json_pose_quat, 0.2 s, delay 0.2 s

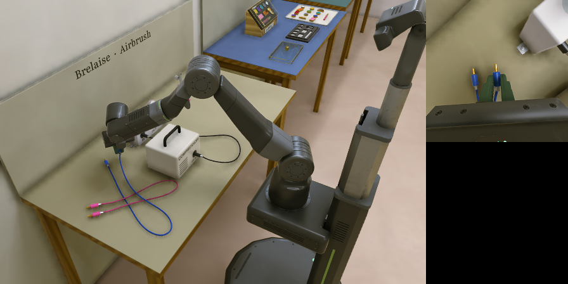R 706 180 56, 30 -16 -94, -56 -83 -3, 12. Base. Camera -162 957 998, 38 -67 -63, -87 -50 1
{"arm": {"position": [0.706, 0.180, 0.056], "rotation": [0.035, 0.941, -0.290, 0.171], "gripper": 0.012}, "base": [0.000, 0.000, 0.000]}

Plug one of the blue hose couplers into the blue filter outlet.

{"arm": {"position": [0.659, 0.110, 0.088], "rotation": [0.011, 0.929, -0.319, 0.185], "gripper": 0.000}}
